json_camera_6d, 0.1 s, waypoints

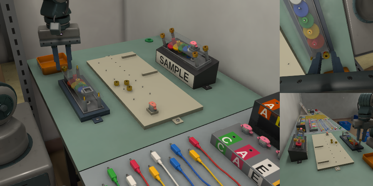R -231 -85 853, -2 85 53, -96 13 -24, 23. Camera 1275, 1 -85 -53
{"arm": {"position": [-0.231, -0.085, 0.853], "rotation": [0.271, 0.515, -0.813, -0.962, 0.130, -0.239], "gripper": 0.023}}

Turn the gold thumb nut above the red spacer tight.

{"arm": {"position": [-0.230, -0.086, 0.853], "rotation": [0.565, 0.445, -0.695, -0.825, 0.291, -0.485], "gripper": 0.022}}
